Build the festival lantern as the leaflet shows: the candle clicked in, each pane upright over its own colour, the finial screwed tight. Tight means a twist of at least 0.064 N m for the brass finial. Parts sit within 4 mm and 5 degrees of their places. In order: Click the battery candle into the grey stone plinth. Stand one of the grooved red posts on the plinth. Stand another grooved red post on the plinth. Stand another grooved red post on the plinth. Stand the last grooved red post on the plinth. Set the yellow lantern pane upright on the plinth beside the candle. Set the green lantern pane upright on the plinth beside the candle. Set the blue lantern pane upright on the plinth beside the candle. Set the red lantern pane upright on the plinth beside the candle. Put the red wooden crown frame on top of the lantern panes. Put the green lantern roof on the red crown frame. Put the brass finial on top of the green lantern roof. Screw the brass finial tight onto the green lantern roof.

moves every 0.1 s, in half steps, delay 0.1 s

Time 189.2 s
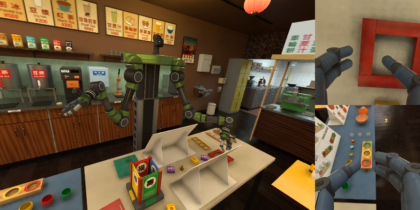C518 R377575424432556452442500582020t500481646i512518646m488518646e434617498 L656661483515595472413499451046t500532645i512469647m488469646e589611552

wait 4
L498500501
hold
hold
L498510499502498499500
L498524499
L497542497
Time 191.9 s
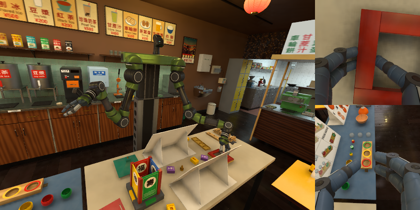C518 R377575424432556452442500582020t500481646i512518646m488518646e434617498 L656671482516595474414500450021t500518644i512479646m488479646e589611551

L501464502
hold
hold
hold
hold
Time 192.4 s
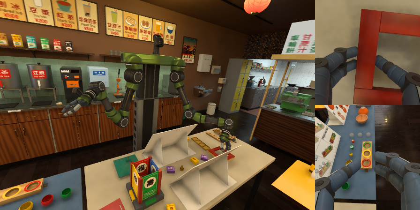C518 R377575424432556452442500582020t500481646i512518646m488518646e434617498 L656665482516595474413500450021t500518644i512479646m488479646e589611551

L499480502
L499458502
L499426502
L499402502
L501392502
L501398502498498501500
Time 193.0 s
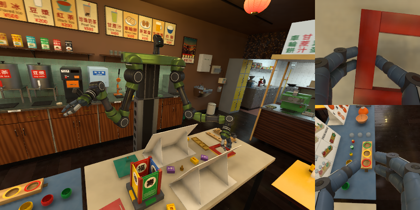C518 R377575424432556452442500582020t500481646i512518646m488518646e434617498 L656656482516595474414500450021t500518644i512479646m488479646e589611551

L504424505498494501500
L504448507496488499500
L505470511495482497500
L501480512495476497500
L487478514498474499500
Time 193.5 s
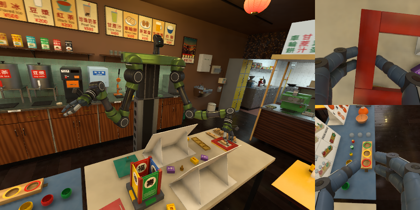C518 R377575424432556452442500582020t500481646i512518646m488518646e434617498 L656641483518595473416500445021t500518644i512479646m488479646e590610551

L469468513500474500500
L440456509502480501500t500473487
L417446501503486503500
L398442486503490503500
L389444470503494503500
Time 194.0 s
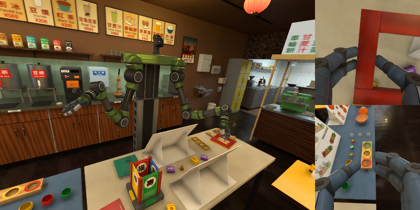C518 R377575424432556452442500582020t500481646i512518646m488518646e434617498 L649634485523595476427501432021t500518644i512479646m488479646e583614554

L386448459
L386454452502498501500
L389456449501498502500
L396460451
L415468460499498502500
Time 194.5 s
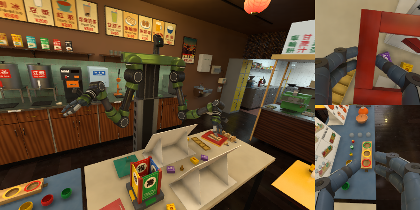C518 R377575424432556452442500582020t500481646i512518646m488518646e434617498 L626624476523595479429502430021t500518644i512479646m488479646e574616552

L438476472
L464486485m500525489
L484492494500500500500
hold
hold
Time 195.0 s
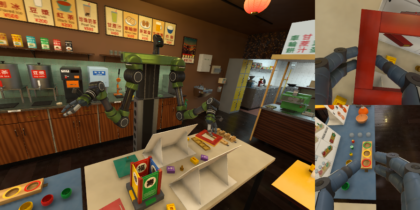C518 R377575424432556452442500582020t500481646i512518646m488518646e434617498 L613619470522595479430501429021t500518644i512479646m488479646e571616549

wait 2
R499492502e502494501 L499492504e500494500
R499480502e502482501 L499480504e500482500
R501464502e502466501 L501464504e500466500
R501450504e500454500 L501450502e502452499
R501438504e496444495 L501438502e503444495
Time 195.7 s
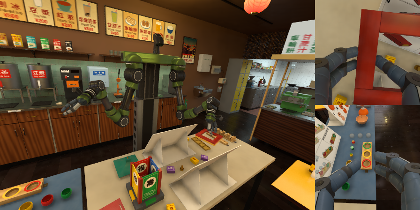C518 R377572424432556452442500582020t500481646i512518646m488518646e434614498 L613616470522595480429502429021t500518644i512479646m488479646e571614549

R501432504e493440492 L501432502e505442494
R499432504e493440492 L501432502e505442494
R499438502e496442495 L501438502e503444497
R499442502e499444498 L501442502e502444499
R501444504e502446501 L499444504e500444500
